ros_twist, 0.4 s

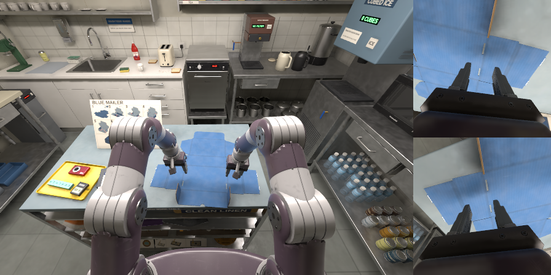R 490 -131 959, 7 8 -99, 9 99 9, 50. L 512 133 959, 5 -12 -99, 8 99 -12, 50. Base. Head 0 43. Camera 28 0 1649, 72 0 -69, 0 -100 0

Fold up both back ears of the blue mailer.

right_twist: {linear: {x: 0.211, y: -0.085, z: -0.054}, angular: {x: -0.03, y: -0.14, z: 0.00}}
right_gripper: {position: 0.050}
left_twist: {linear: {x: 0.222, y: 0.078, z: -0.057}, angular: {x: 0.05, y: -0.16, z: 0.02}}
left_gripper: {position: 0.050}
cmd_vel: {linear: {x: 0.000, y: 0.000}, angular: {z: 0.000}}
head: {pan: 0.00, tilt: 0.00}
